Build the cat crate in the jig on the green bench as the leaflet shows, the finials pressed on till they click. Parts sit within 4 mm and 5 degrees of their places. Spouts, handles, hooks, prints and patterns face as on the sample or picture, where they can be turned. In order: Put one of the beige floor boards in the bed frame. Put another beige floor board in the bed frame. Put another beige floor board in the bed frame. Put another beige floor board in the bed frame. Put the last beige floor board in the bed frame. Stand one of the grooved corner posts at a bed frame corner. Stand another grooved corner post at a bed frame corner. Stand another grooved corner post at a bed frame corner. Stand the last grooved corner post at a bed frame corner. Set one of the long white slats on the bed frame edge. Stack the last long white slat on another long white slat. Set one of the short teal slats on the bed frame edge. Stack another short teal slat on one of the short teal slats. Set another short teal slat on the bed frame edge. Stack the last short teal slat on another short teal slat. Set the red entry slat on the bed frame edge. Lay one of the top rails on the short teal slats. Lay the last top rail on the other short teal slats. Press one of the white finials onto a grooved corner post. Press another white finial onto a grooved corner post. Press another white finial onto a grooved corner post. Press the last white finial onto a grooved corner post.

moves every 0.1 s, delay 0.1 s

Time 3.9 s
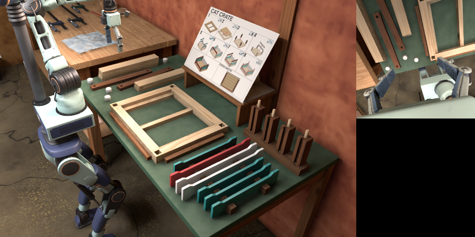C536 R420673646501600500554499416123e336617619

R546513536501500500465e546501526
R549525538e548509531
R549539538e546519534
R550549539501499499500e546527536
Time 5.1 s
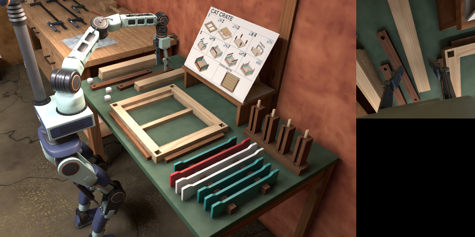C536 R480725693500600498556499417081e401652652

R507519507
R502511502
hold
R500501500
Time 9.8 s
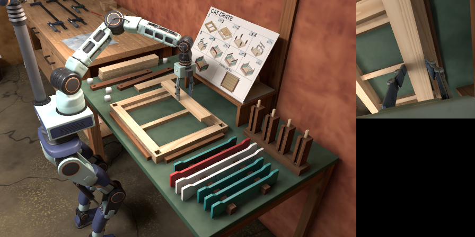C536 R512725606500600500585500553063e427636625

R504514498e504514508
R500506500500500499500e500505505
R499502500e499501502
R500500500
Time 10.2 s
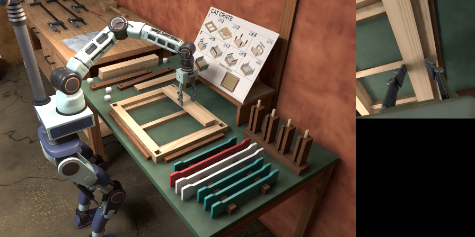C536 R514731604501600499583500555063e431643627

hold
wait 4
R500500500
R499503500
R499505499
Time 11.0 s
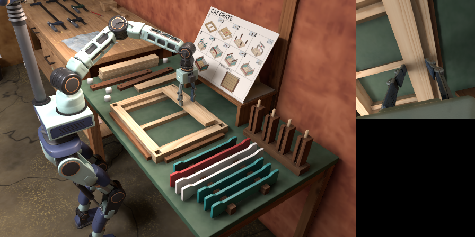C536 R514731604501600499583499555063e431643627

R499505499
R500505500
R500506500
R500506500
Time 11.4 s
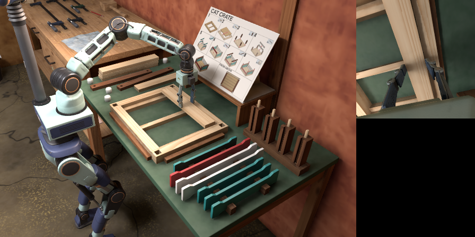C536 R514733604501600499583499555063e431644628

R500505500
R501504500
R501505501
R501504501
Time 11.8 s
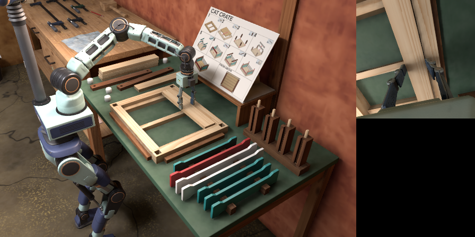C536 R514736604501600499583500555063e432645628

hold
hold
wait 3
R500500500500500500519
hold
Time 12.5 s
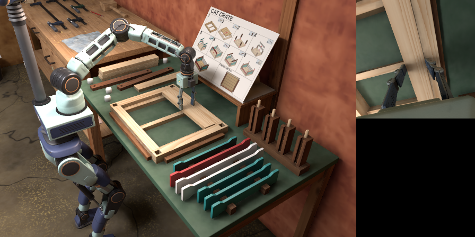C536 R514737605501600499583499555063e432646628

hold
hold
hold
hold
R500496500
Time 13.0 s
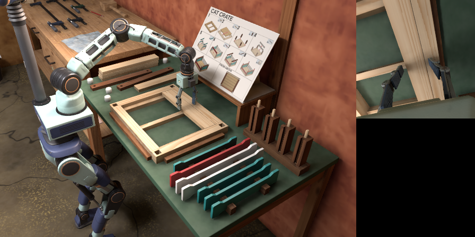C536 R514737605501600499583499555082e432646628

R500490500e499500501
R498482506500503500500e495498504
R495476516500508500500
R490478530500514500500
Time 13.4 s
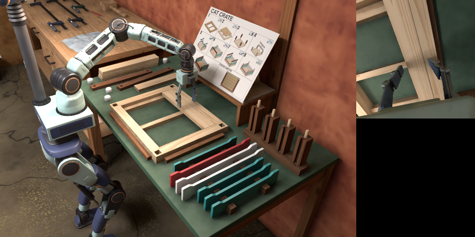C536 R514731606501600499585499552082e431646629

R485487543500521500500
R482496552500525501500
R481500555500527501500
R481500556500528500500
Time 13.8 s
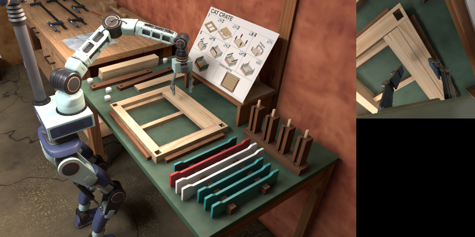C536 R507726625501600499597499522082e422645637

R481500557500528500500
R481501556500527500500
R481501556501528500500
R481500556501528501500e483516516
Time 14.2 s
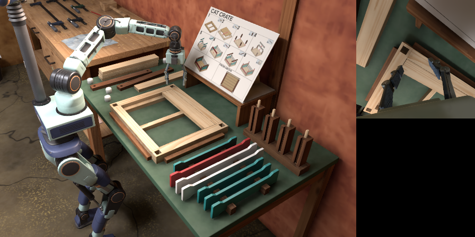C536 R498726650502600498598497481082e411649646

R481500557501528501500
R481501556500528500500
R481500555500528500500
R482504552501527501500
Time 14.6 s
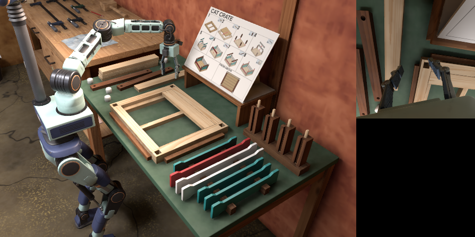C536 R489726675502600498582497443082e405656653

R484513548501524501500
R488520537501519500500
R492523524501512500500
R496519512502506500500
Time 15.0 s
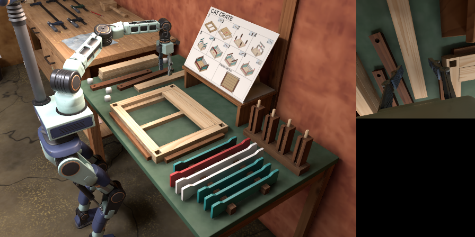C536 R483733693502600498559497419082e404663655

R499513504
R501506500501501500500
hold
R500500499500500500500
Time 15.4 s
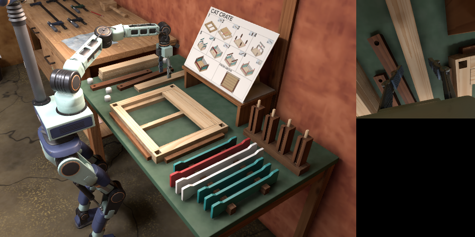C536 R482737695501600499556498417082e404666656

R500500500
hold
hold
hold
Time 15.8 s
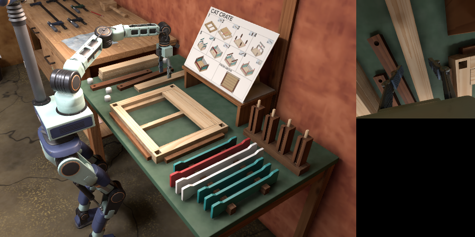C536 R482738695501600499556498417082e404666656

hold
R500505500
R499510500
R499513501e500500500
R500513501e501499499
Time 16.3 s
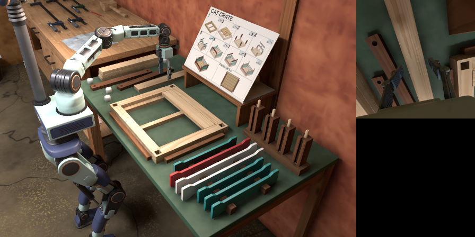C536 R482740695501600499556498417082e403667657

R501509500
R500506500
hold
hold
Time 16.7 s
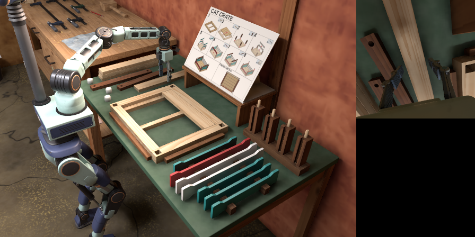C536 R482744695501600499556498417082e404667657

R500500500
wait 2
R500500500500500500460
R500500500500500500460
R500500500500500500460
R500500500500500500460
R500500500500500500460
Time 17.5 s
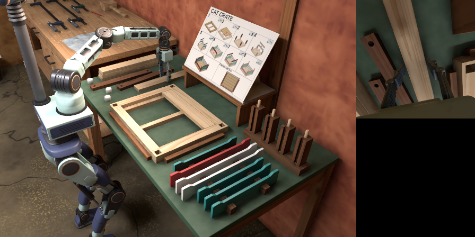C536 R482744695502600499556498417063e404667657

R500500500500500500490
R500497499500500500490
R499490498500499500490
R496478491500496500500
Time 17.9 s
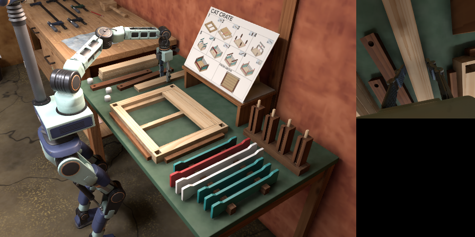C536 R482744695501600499556498417063e404667657

R490466478500491500500
R486458464500486500500
R482457452499480500500
R483466445498477500500
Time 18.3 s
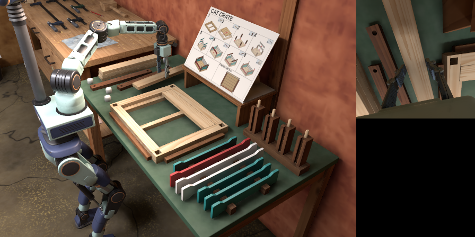C536 R479731686502600500567499425063e396656656

R486479442498476501500
R491489442499476501500
R495496442499476501500
R500498444498476500500
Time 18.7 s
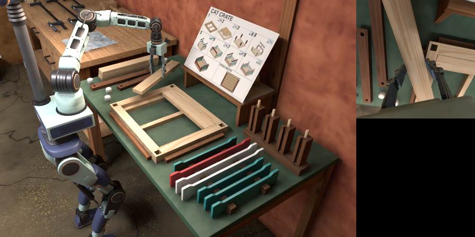C536 R473721662501600500588499453063e387640650

R505499444498476500500
R510499445499476500500
R514499446500476500500
R518499448499477500500
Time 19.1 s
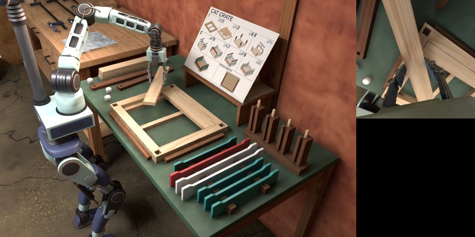C536 R475720637501600499599499488063e390630643

R522499449499477500500
R527499449500476500500
R531499449500476499500
R533503453500477499500
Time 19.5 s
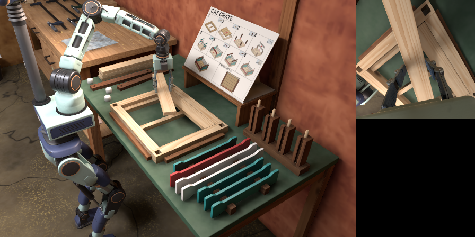C536 R485720615500600499597500524063e403625633

R532510461500480499500
R526517470499485499500
R516521482499491499500
R507518493500496499500
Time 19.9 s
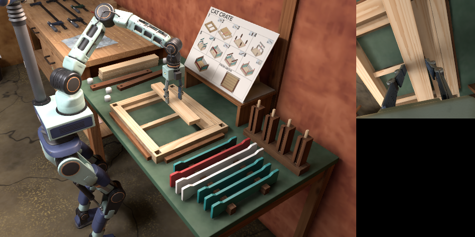C536 R498725597500600499585501552063e419627624

R503512498
R500505500
R499501500
hold
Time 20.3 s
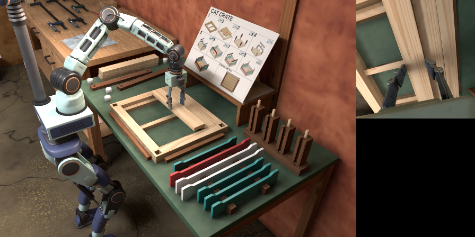C536 R500730595501600499583500555063e423630623

hold
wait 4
R500501500
R500503500
R500504500500500499500
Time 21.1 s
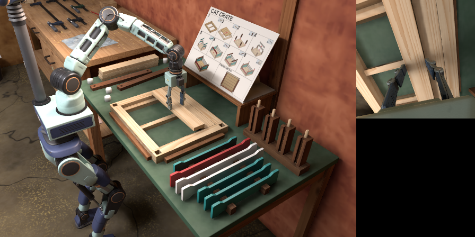C536 R500731595501600499583500555063e423630623

R500504500
R500504501
R501505500
R500505500
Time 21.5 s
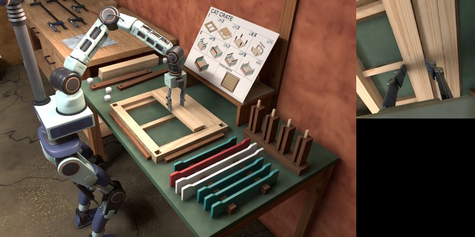C536 R500733595502600499583499555063e423630624

R500504500
R500504500
R501504500
R501504501
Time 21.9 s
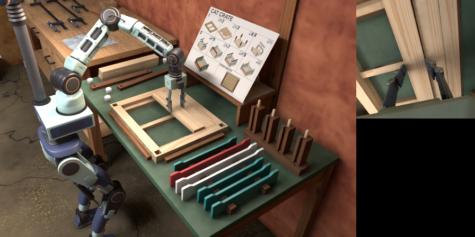C536 R500735595502600499583499555063e424631624

R501504501
R501503501
hold
hold
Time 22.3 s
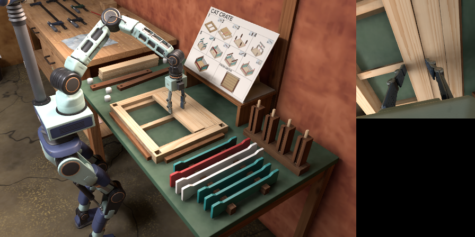C536 R501737596501600499583499555063e425632624

hold
hold
hold
R500500500500500500510
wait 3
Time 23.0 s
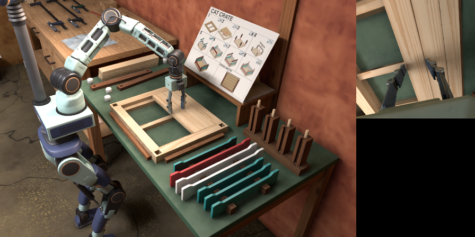C536 R501737596502600499583499555070e425633624

R500496500
R500490501
R497479506500502500500
R491466516500505500500
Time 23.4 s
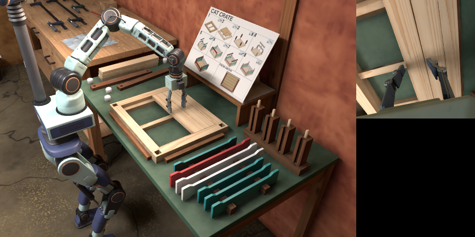C536 R501735596502600499583499555073e424632624

R484461529500509500500e470486512
R476465542500514500500e463489518
R472477550500516501500e461494520
R469489554500517501500e462499522
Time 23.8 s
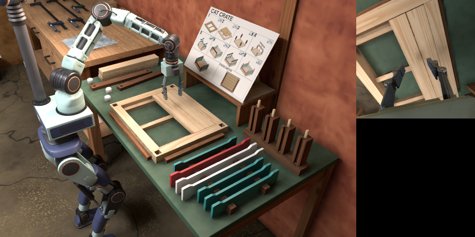C536 R494720607502600499590498543073e411626628

R469498553500518501500
R469500554500518501500
R469501553500518501500
R470501554500518501500
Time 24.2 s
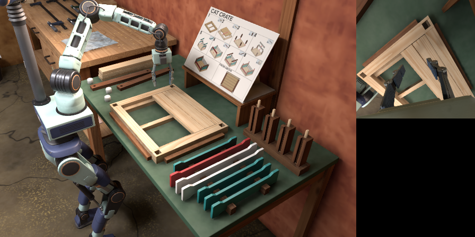C536 R481717631502600499598498518073e395626638

R470501554500518501500
R470500553501518500500e470514516
R469500554501518500500
R469501555500518501500
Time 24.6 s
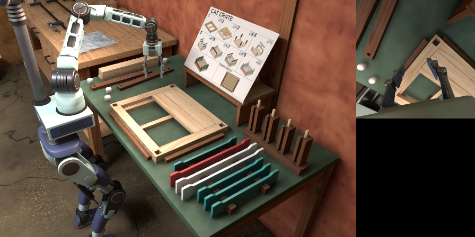C536 R467717654502600498600498491073e381631645

R470501553500518501500
R470501554501518500500
R470500554501518500500
R470500553501518501500
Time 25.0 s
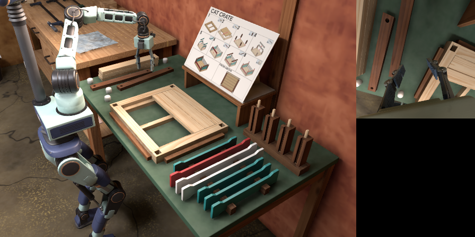C536 R453717678502600498593497464073e370638650

R470500553501518501500e490519510
R471500553501518500500
R470501554501518500500
R470500553501518501500
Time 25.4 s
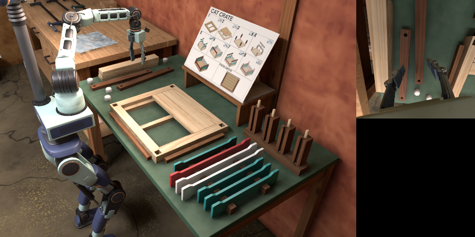C536 R439717701502600498580497440073e366647655

R472503550501518501500
R475508546501516500500
R481515536501513500500
R488520524501509500500
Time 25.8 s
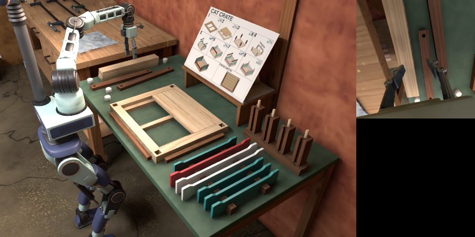C536 R426719723502600498562497422073e368655659

R495519513502504501500
R499513505
R501507501
hold
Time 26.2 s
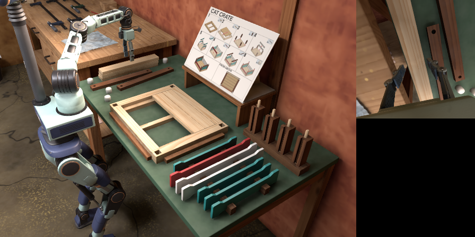C536 R423726730501600498556498417073e370661661

hold
hold
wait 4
R500505500500501499500
R500510500
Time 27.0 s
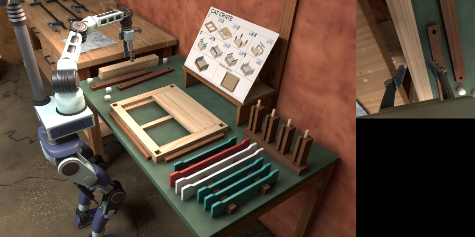C536 R423727730501600499556499417073e370661661

R500513500
R500512500
R500509500
R500506500
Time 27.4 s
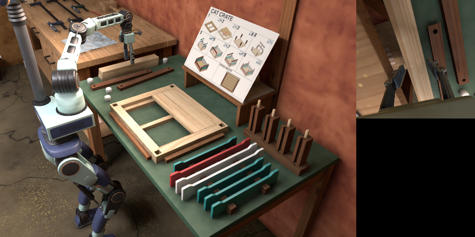C536 R423732730502600499555498417073e369663661

hold
hold
hold
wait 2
R500500500500500500460
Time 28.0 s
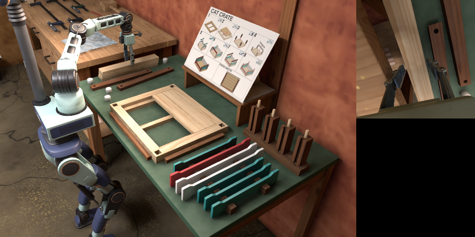C536 R423733730502600499555498417073e369664661

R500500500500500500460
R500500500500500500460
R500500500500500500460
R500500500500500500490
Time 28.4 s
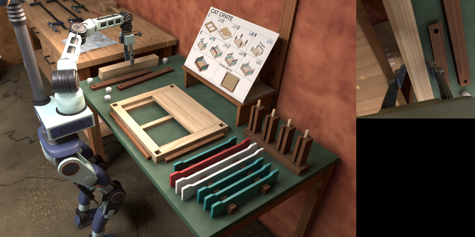C536 R423733730502600499555498417063e369664661

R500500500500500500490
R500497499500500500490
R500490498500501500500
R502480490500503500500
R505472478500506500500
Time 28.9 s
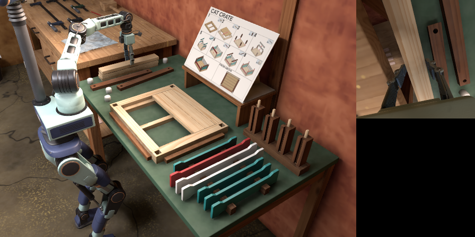C536 R423732730502600499555498416063e368663661

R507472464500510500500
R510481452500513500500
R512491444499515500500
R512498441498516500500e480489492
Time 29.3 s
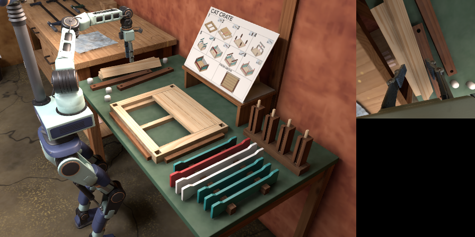C536 R426721715502600501542500409063e360653657

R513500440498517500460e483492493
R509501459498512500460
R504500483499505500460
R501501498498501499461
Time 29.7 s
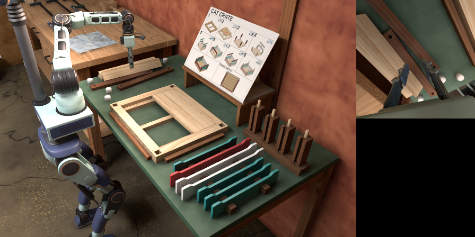C536 R431720692501600500521500402039e353648653

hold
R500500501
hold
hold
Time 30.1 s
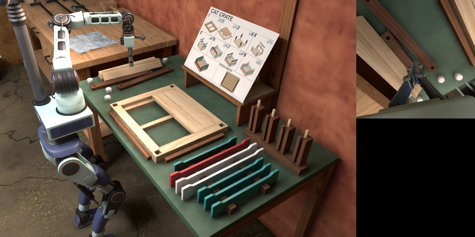C536 R432720692502600499520499402000e353648653

R504500505503499501540
R509500511506497502540
R518499521512494503540
R526499531518492505540
